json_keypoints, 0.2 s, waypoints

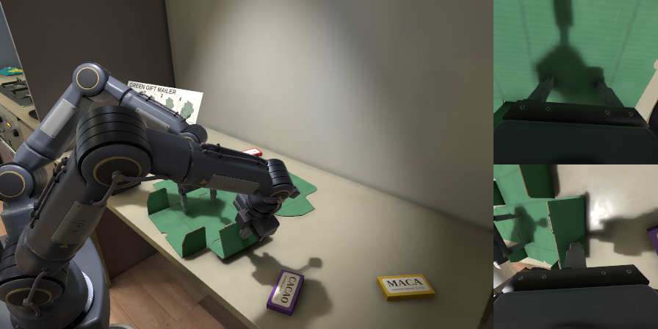R 489 -266 67, -1 46 -89, 3 -89 -46, 0. L 488 -16 15, 0 0 -100, -100 -2 0, 86. Base. Camera 129 -807 599, 50 73 -46, 82 -57 -2
{"right": {"points": [489.6, -321.6, 173.8, 488.2, -257.1, 72.1, 488.8, -274.8, 62.8]}, "left": {"points": [488.3, -16.3, 134.7, 435.2, -17.6, 14.7, 541.5, -15.2, 14.7]}, "base": [0.0, 0.0, 0.000]}

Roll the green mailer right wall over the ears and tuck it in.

{"right": {"points": [489.7, -297.1, 193.7, 488.1, -231.7, 92.6, 488.6, -249.6, 83.0]}, "left": {"points": [487.8, -16.1, 118.2, 434.5, -17.5, -1.8, 540.9, -15.0, -1.9]}}
